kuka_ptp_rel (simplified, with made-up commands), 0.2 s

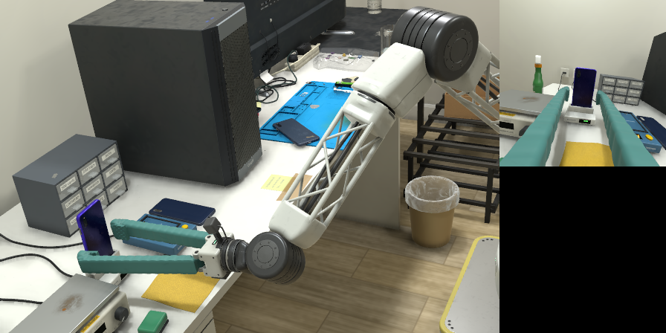R joints -63 43 89 74 -62 -46, 889 853 99, 99 7 -12, 7 -100 0, 96. Torso joints 97. Camera -44 1710 922, 47 -74 -48, -87 -48 -11

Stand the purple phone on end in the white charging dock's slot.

PTP_REL {A1 -0.06, A2 -0.05, A3 0.05, A4 0.04, A5 -0.05, A6 -0.01}
